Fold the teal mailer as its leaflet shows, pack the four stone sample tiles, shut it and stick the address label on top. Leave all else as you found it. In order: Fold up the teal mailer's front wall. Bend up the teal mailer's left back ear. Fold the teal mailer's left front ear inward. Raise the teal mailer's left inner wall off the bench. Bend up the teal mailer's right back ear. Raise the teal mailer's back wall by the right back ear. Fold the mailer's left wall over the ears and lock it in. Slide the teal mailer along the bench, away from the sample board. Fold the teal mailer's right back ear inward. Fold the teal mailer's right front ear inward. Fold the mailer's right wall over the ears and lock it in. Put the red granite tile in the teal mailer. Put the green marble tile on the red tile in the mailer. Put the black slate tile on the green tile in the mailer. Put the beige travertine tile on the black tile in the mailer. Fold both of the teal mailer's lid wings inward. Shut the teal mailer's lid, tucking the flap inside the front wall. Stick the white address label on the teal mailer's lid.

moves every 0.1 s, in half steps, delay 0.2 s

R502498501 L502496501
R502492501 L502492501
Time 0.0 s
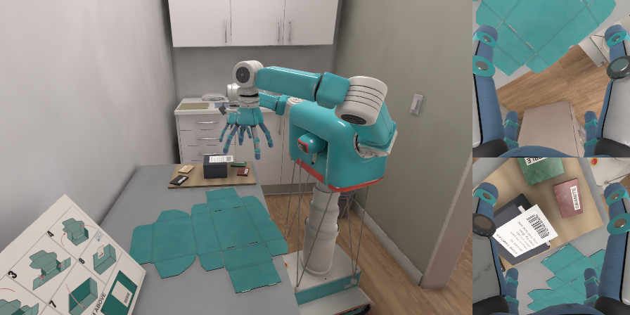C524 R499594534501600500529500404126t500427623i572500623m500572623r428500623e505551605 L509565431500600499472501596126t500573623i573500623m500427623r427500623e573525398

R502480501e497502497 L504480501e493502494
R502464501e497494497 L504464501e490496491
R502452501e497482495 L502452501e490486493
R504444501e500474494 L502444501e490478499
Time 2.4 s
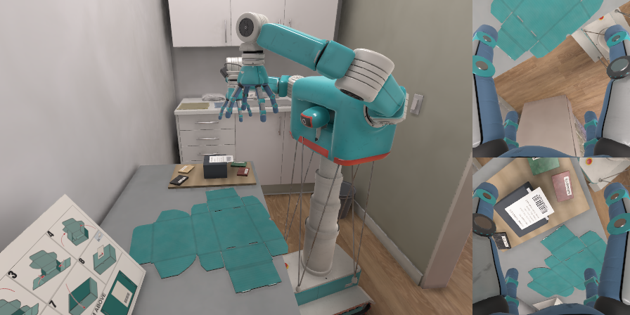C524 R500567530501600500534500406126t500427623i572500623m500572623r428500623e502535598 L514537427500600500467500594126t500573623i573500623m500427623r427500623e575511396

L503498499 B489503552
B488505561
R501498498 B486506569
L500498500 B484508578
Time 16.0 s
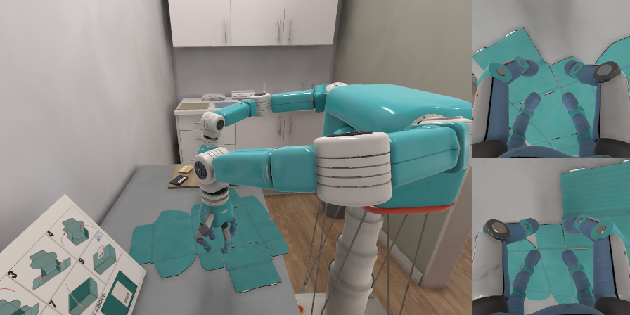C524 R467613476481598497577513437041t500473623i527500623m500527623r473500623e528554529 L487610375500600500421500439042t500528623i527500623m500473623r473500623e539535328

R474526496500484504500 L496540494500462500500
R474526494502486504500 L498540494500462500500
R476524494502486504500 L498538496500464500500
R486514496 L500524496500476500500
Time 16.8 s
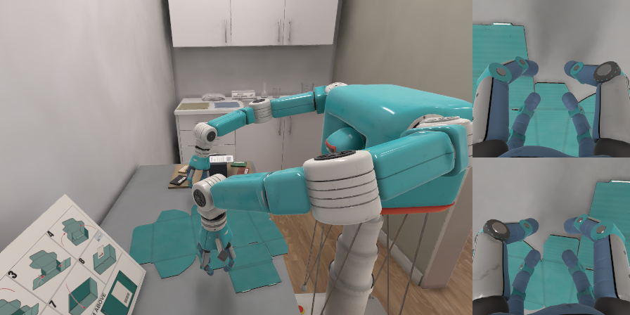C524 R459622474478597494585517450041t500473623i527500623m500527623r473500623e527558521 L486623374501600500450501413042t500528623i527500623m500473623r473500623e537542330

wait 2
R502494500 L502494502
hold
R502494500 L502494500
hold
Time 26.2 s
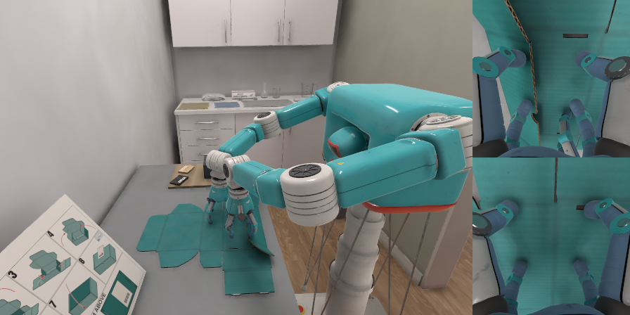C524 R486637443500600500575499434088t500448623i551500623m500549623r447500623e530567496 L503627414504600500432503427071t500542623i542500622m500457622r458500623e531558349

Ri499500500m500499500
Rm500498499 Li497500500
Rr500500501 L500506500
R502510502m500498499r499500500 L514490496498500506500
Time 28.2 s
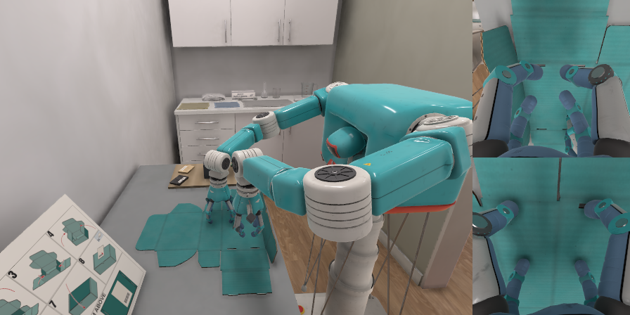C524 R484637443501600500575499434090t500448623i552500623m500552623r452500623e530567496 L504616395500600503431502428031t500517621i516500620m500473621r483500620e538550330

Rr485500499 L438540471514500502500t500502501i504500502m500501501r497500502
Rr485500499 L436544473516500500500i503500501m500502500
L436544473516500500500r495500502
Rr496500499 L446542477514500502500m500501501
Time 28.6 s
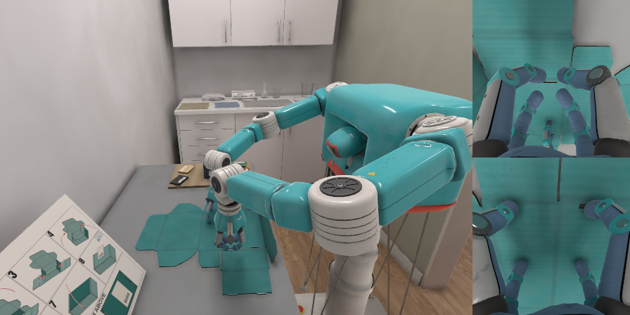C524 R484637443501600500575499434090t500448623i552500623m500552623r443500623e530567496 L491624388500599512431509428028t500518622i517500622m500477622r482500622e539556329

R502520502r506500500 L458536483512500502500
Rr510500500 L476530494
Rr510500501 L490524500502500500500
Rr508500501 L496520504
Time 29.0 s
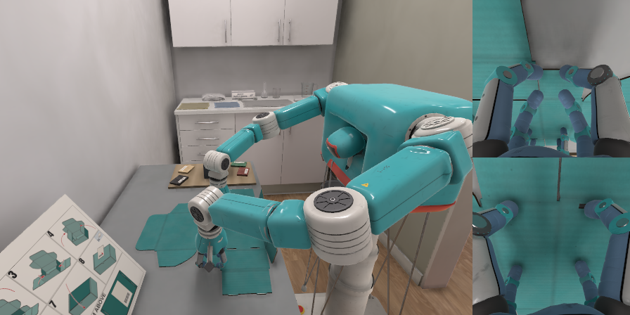C524 R484637443501600500575499434091t500448623i552500623m500552623r440500622e530567495 L480633384499597522431516429030t500521623i521500623m500478623r479500623e539562333

Rr508500501 L498518502
Rr508500501 L500512502
Rr509500501 Lt500502501
Ri498500502r509500501 L502510502i502500501
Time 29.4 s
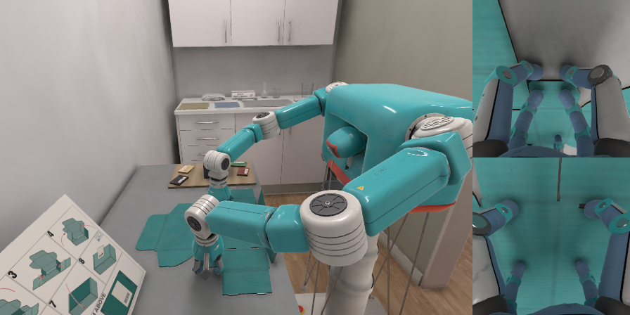C524 R484637443501600500575499434091t500448623i552500623m500552623r444500623e530567495 L480636385499597523431516429029t500520622i520500623m500478624r479500623e538564334

Rm500499501r510500501
Rr510500501 Lt500503501
Ri498500501r510500501 L502510510i503500501
Rm500499500r510500501 L502508520502500498500t500504502
L502508526504500498500i503500502
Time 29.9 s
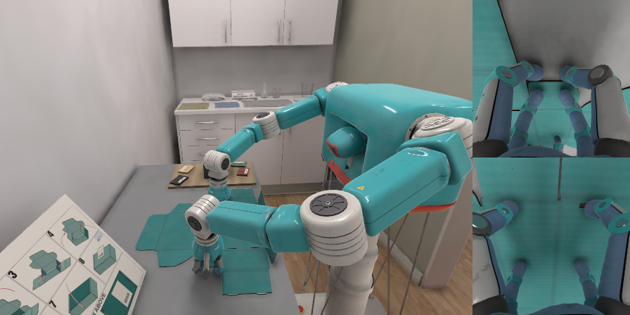C524 R484637442501600500575499434090t500448623i552500624m500552623r446500623e530567495 L480636385499597522431515429029t500520622i520500622m500478624r479500623e538564334

Ri497500501r511500500 L502506524506502498500
L502506514518502498500
L502504508534500501500t500503502
Ri496500501 L504506504542500501500
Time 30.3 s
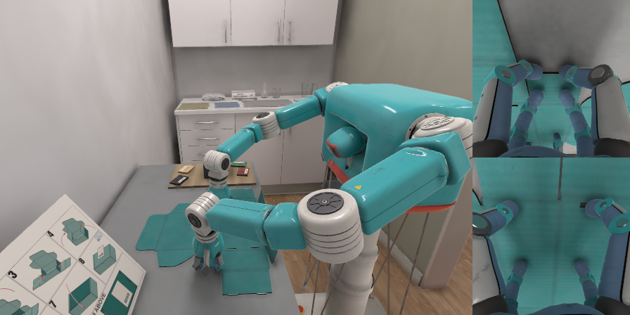C524 R484637442501600500575499434090t500448623i553500623m500552623r447500623e530567495 L479635388499597525431517430030t500522623i523500623m500478624r479500623e538565335

L504506504542500501500t500503501
Ri495500501r508500501 L506506506542500501500i499500501
L506504508542500499500
L504496510540502499500i498500501
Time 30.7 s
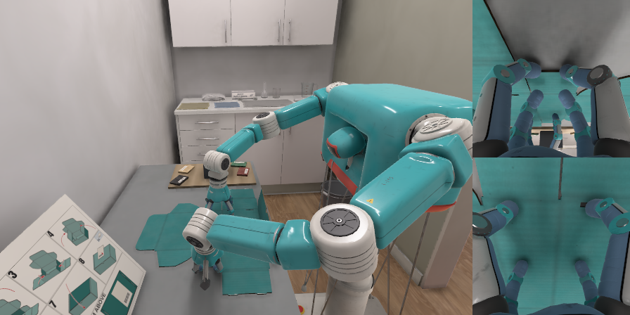C524 R484637442501600500575499434090t500448623i553500623m500552623r449500623e530567495 L479634387498586550431535437031t500522624i524500623m500478624r479500623e544571329

Ri494500501 L504484514536502501500
L504472520528500500500i497500500
Ri492500501r505500502 L502464524t500498499i494500499
Ri491500501r504500502 L502466532500500498500i492500498
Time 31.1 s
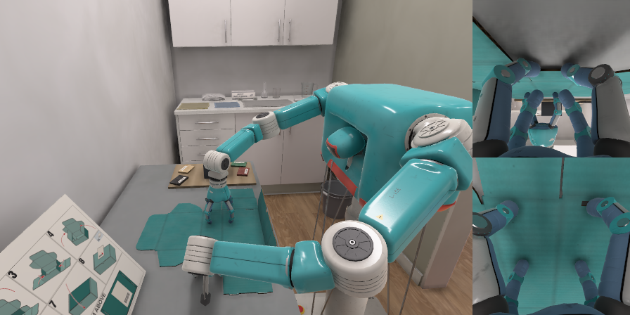C524 R484637443501600500576499435090t500448623i555500623m500552623r452500623e530567496 L479632387498571571430550449033t500524624i527500625m500478624r479500623e548576327

Ri490500501r503500502 L499468542490500498500i491500498
Rr501500502 L499474548480500500500i491500498
Ri489500500 L497480554474500500500t500499500
Ri488500500r499500501 L497488558470498500500i491500499
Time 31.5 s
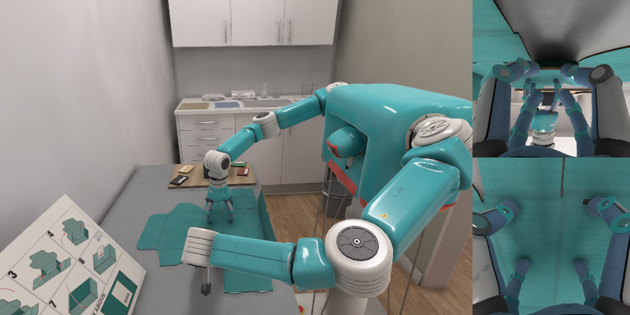C524 R484637443500600500575500434090t500448623i555500623m500552623r453500623e530567496 L480625391499574568430548447031t500522623i525500624m500478624r479500623e545570327

Ri488500500 L497498560466498499500
Rr498500501 L499508558464500497500i495500500
Ri490500501r497500501 L501516556462500495500t500503502i499500501
Ri490500501r496500501 L503522552462500495500t500506503i502500502
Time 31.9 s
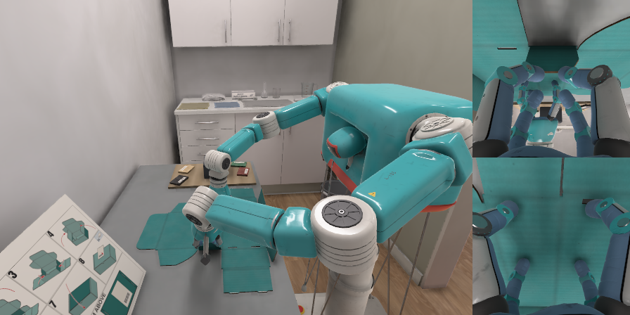C524 R484637443500600500575500434090t500448623i552500623m500551623r452500624e530567496 L479620400498588548431533436027t500518621i516500621m500478623r479500623e537561334

L497520546462500497500t500502501i509500505
Rr495500501 L497520546462500499500i510500504
Rr494500500 L499518548462500499500i508500502
Rr493500500 L499526542470500500500i507500502
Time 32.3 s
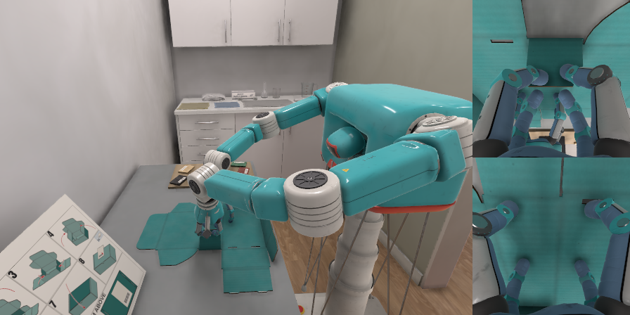C524 R484637443500600500575500434090t500448623i552500623m500551623r452500623e530567497 L479624410500598521431515429031t500522624i516500622m500478623r479500623e530557352

Ri490500501r493500500 L497534534478500500500i505500501
Rr492500500 L498534524488500500500
L498528516496500500500
Rr491500501 L500516508
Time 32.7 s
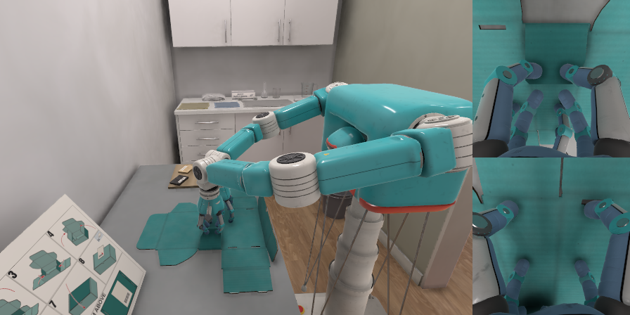C524 R484637443501600500575499434090t500448623i551500623m500551623r452500623e530567496 L479630418500600501431501428031t500522624i523500624m500478624r479500623e529559368

L500502500i499500500
Rr490500501 L498476482
Rm500500501 L499454462i498500499
Rr489500500 L499448446
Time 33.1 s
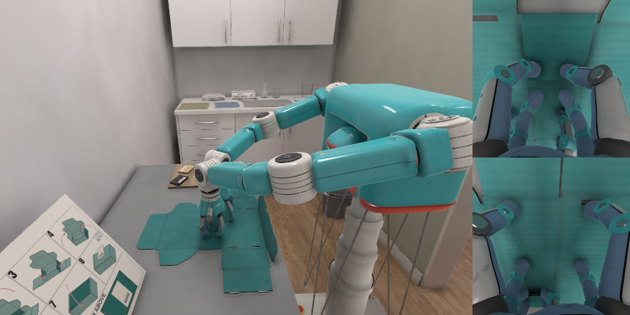C524 R484637443501600500575499434090t500448623i551500623m500551623r451500623e530567496 L479632419500600500431500428031t500522624i524500624m500478624r479500623e529559368

Rt500501500i494500501m500499500r496500500 L501450438t500503500i502500499m500497500r496500500
R502514500t500505500i492500500m500494500r505500500 L507448438t500512500i511500500m500489500r488500500
R504502498t500509499i486500499m500487499r512500499 L517448444t500520500i519500500m500480500r480500500
R516484496t500511499i482500499m500483499r517500499 L533466460t500525500i525500500m500474500r474500500
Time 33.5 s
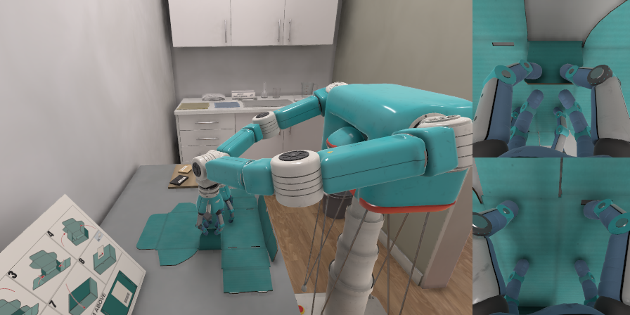C524 R484637443501600500575499434089t500449623i551500623m500551623r451500623e530567496 L480621407500600500431500428033t500523624i524500623m500477624r477500623e529551353

R532468492500502502500t500498500i503500500m500502500r498500500 L548486475t500526499i528500499m500472499r472500500
R560470485500504502500i509500501 L558496483t500521499i523500499m500477499r477500499
R582488475500504502500 L558498483r485500499
R576504477500504500500 L556498483
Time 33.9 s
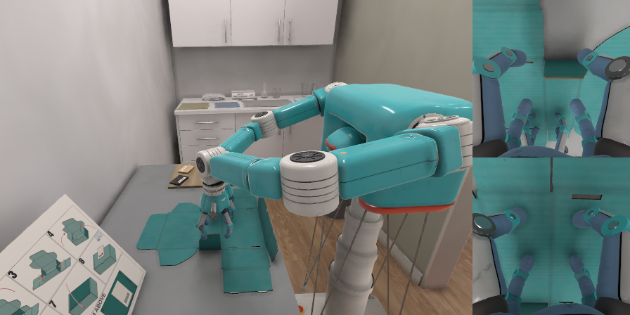C524 R489633442500600500574500433073t500455623i541500623m500542623r459500623e529567501 L487616399500600500431500428090t500552624i551500624m500449624r449500624e532548341

R556512485500504500500r498500500 L554498483i503500500r497500500
R530518492 L556498483t500501500
R512522498 L556498483
R504526500 L556498483
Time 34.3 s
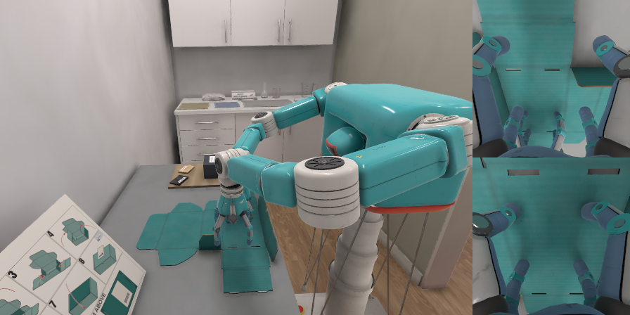C524 R503635437500600500572500431085t500451623i549500623m500549623r451500623e530570504 L499616395500600500431500428109t500561623i561500623m500439623r439500623e536547332

R502524500 L556498483
R502524500 L554498483e518490470
L552498481
L552498481
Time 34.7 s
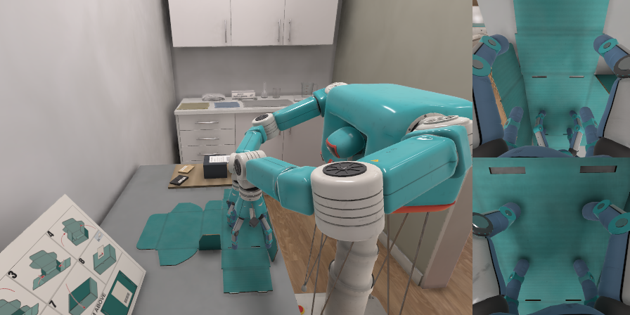C524 R504637437500600500572500431085t500451623i550500622m500549622r451500623e530571503 L512616392500600500431500428110t500562623i562500623m500439623r438500623e540545325

Rm500500501r499500501 L554498483
L554498483
Ri499500502 L554498483
L552498483
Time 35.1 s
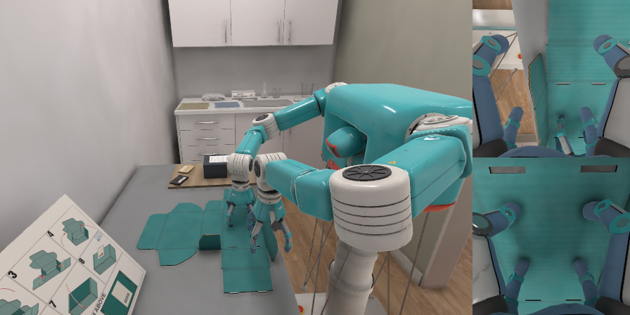C524 R503637437500600500572499431085t500451623i550500622m500549622r451500623e530571503 L523615388500600500431500428110t500562623i562500623m500439623r438500623e545544319

L552500481
Rm500500501 L554500481
Rr498500501 L550498483
L530498490e510492490
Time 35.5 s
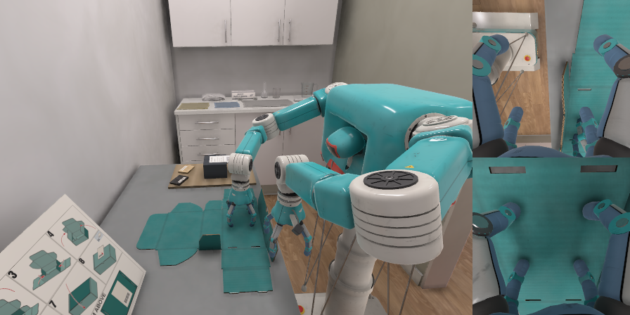C524 R503637437501600500572499431085t500451623i550500622m500549623r451500623e530571503 L535615384500600500431500428110t500562623i562500623m500439623r438500623e550544313

Ri498500502
Rm500500501r498500501 L498498500
hold
hold
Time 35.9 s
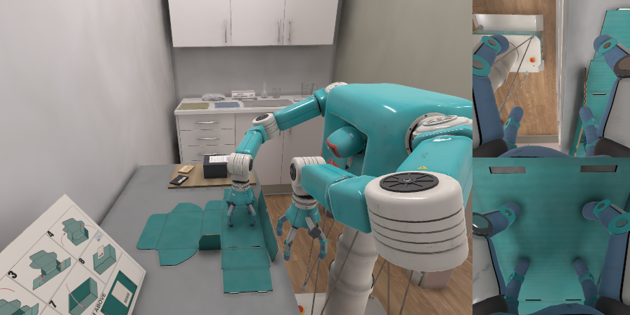C524 R503637437500600500572499431085t500451623i550500623m500549623r451500623e530571503 L541615382500600500431500428110t500562623i562500623m500439623r438500623e551543312

Ri498500502m500500501r497500501
L500516502498500504500
L504550504498500510500
Rm500501501 L506574506500500514500
L502576504500500516500
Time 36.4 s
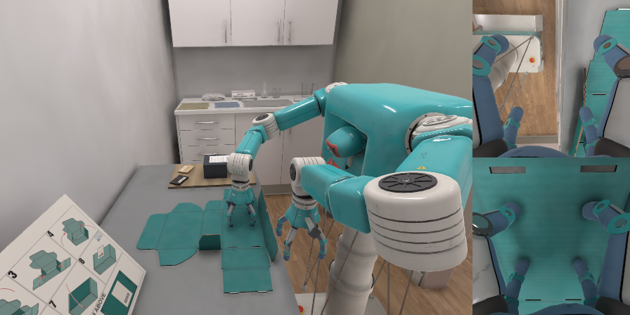C524 R503637437501600500572500431085t500451623i550500623m500549623r451500623e530571503 L541618382498600500431498428110t500562623i562500623m500439623r438500623e551547313

L488562498500498512500
Rr496500501 L464542489500498506500e502518500
L446520489e496498502
L436502497e488490510
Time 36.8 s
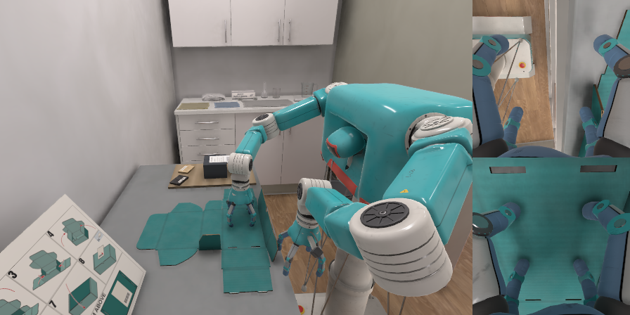C524 R503637437501600500572499431085t500451623i550500623m500549623r452500623e530571503 L540633382489599500432492427110t500562623i562500623m500439623r438500623e551556314

L436494515e478494522
L442492531e469500534
L453492545r498500499e465504541
Rr495500500 L467494558r497500499e463510549
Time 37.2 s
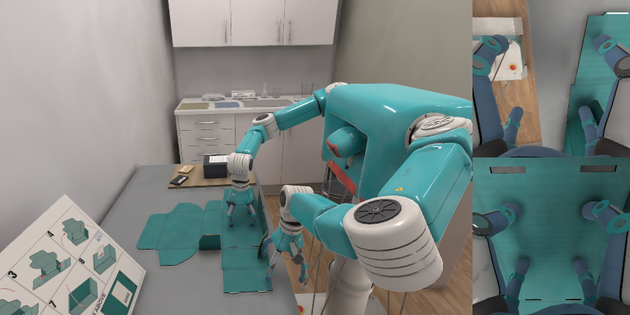C524 R503637437500600500572500431085t500451623i550500623m500549624r452500624e530571503 L527634384488599499432492427110t500562623i562500623m500439623r440500624e547555318

Ri497500501 L485498564e465514551
L505500564
L521500558r497500499
L529502548
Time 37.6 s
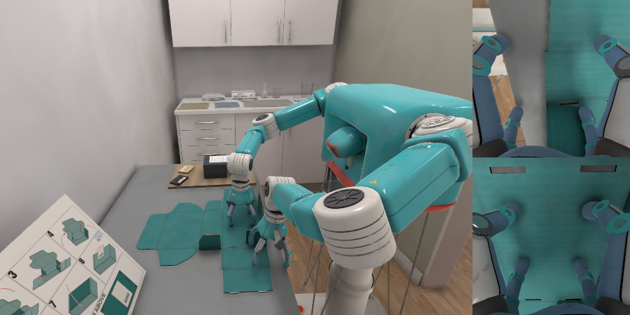C524 R503637437501600500572499431085t500451623i550500623m500549624r452500623e530571503 L521634396488599499432491427110t500562623i562500623m500439623r439500623e539558329

Rm500501500 L531504536r498500500
Rr494500500 L528504524
L520502512
hold
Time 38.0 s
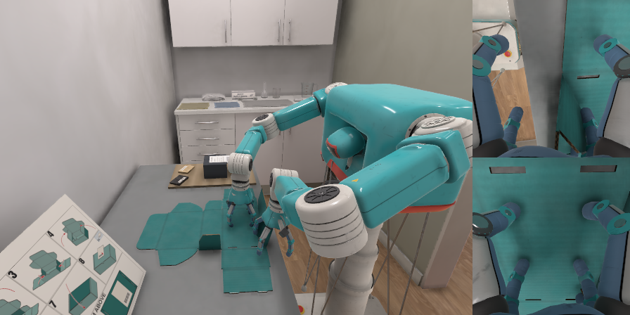C524 R503637437501600500572499431085t500451623i550500623m500549623r451500623e530571503 L528634406488599499432491427110t500562623i562500623m500439623r437500623e537562336

Rr494500500 Lr501500500
Ri497500501m500502500 L500498500
L486494492500500494500r502500500
L462486475500500482500r502500501
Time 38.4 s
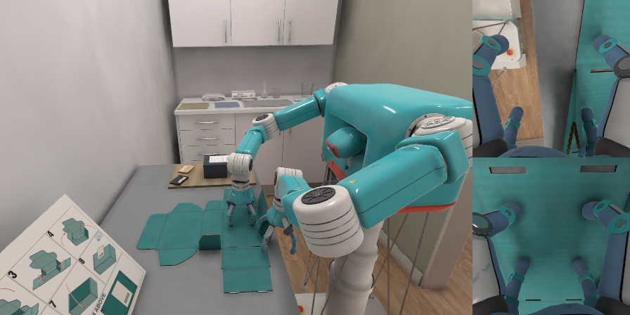C524 R503637437500600500572500431085t500451623i550500623m500549623r451500623e530571503 L530635407488599499432491427110t500562623i562500623m500439623r436500623e537562337

L446472467502500478500
L446458471
Rr493500500 L454456479500502496500r501500500
L464464487
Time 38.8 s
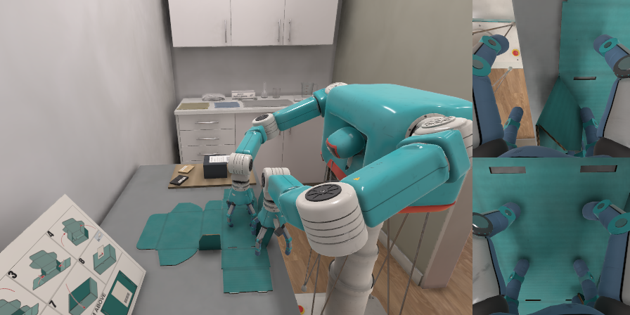C524 R503637437500600500572500431085t500451623i550500623m500549623r451500623e530571503 L522630402499600500432500427110t500562623i562500623m500439623r438500623e537557332

L468474494e496476500
Rm500502501 L470482496
L480472492
Ri496500502 L498450486
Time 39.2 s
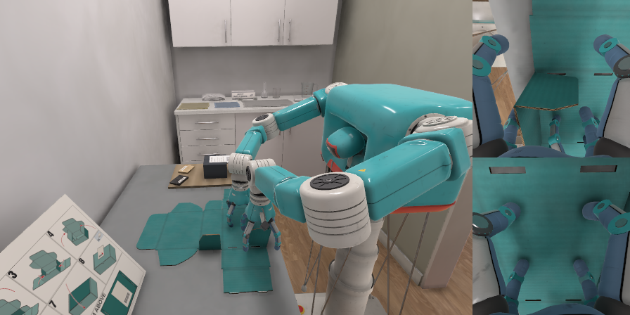C524 R503637437500600500572500431085t500451623i550500623m500549623r451500623e530571503 L514623400500600500431500428111t500562623i562500623m500438623r439500623e536552333

L506446480t500492500i491500500r508500500
L504466478t500488500i488500500r511500500
L498488476t500489500i488500500r511500500
Rr496500501 L494498476t500493500i488500500r511500500
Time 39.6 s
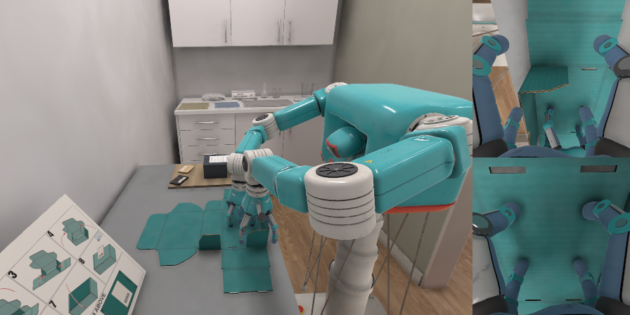C524 R503637437501600500572499431085t500451623i550500623m500549623r449500623e530571503 L514615396499600500431499427107t500558623i558500623m500438623r442500623e538546328

L492500476t500496500i488500500r512500500
Rm500502501 L492500474t500497500i488500500r512500500
Rr497500501 L492502476t500495500i488500500r512500500
L492502476t500494500i488500500r512500500
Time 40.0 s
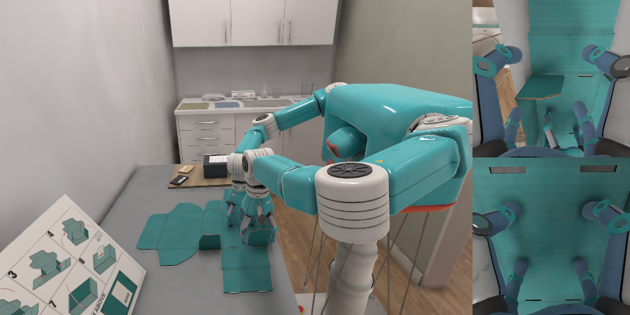C524 R503637437501600500572500431085t500451623i550500623m500549623r449500623e530571503 L513614391500600500431500428097t500548623i544500623m500438623r456500623e541546325

L492502476t500493500i488500500r512500500
L492500476t500491500i488500500r513500500
Rr498500500 L492500476t500489500i488500500r513500500
L492502476t500488500i495500500r506500500
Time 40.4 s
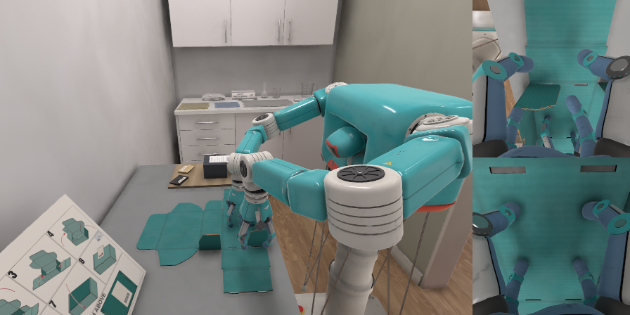C524 R503637437500600500572499431085t500451623i550500623m500549623r449500623e530571503 L511615386500600500431500427090t500542623i530500623m500438623r469500623e543545322

L492502476t500488500i494500500r506500500
L492504476502500500500t500488500i497500500
Rr499500500 L494506478t500497499i493500498m500508501r507500498
Ri495500501 L494508478504500500500t500490496i482500492m500524501r517500492
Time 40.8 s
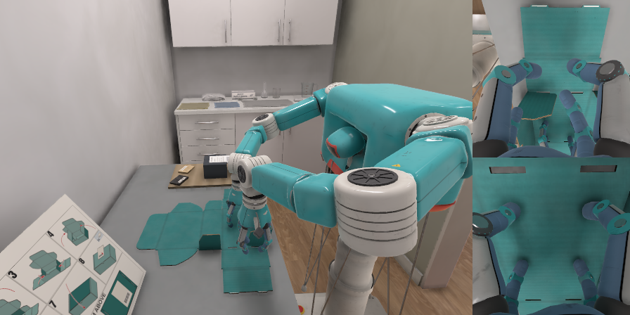C524 R503637437501600500572499431085t500451623i550500623m500549623r449500623e530571503 L510615381500600500431500428076t500527623i522500623m500438623r479500624e545545318

L492512478504500500500t500496500i500500499m500507500r499500500
L494514478504500500500t500497501i504500501m500509499
Rr500500501 L494516480506500500500i509500504m500510499
L494516482508500500500r496500501
